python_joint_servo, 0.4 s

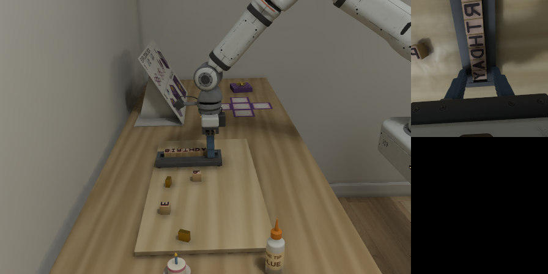R joints 13 50 90 0 40 -14, 642 -134 56, -1 0 -100, 2 -100 0, 44. Torso joints 543. Base. Camera 644 884 543, 1 -92 -40, -100 0 -2
arm.servo_j([0.226, 0.880, 1.564, -0.001, 0.706, -0.250])
arm.gripper.move(0.044)
torso.move(0.543)
base.move(0.000, 0.000, 0.000)

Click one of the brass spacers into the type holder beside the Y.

arm.servo_j([0.221, 0.852, 1.571, -0.001, 0.727, -0.253])
